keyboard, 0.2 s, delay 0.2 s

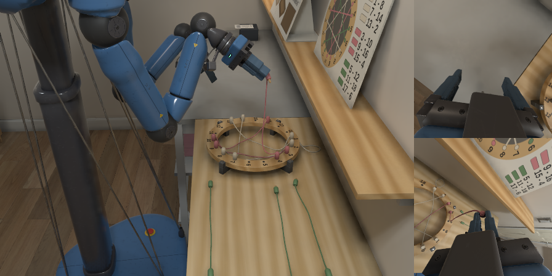R 154 466 1096, 78 57 -27, 36 -75 -55, 13. L -14 675 1588, 40 89 24, 47 3 -88, 94. Base. Camera 1578, -1 53 85, 100 2 0

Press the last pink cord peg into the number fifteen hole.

R> d2 f27 w50 i4 q1 j6 x13
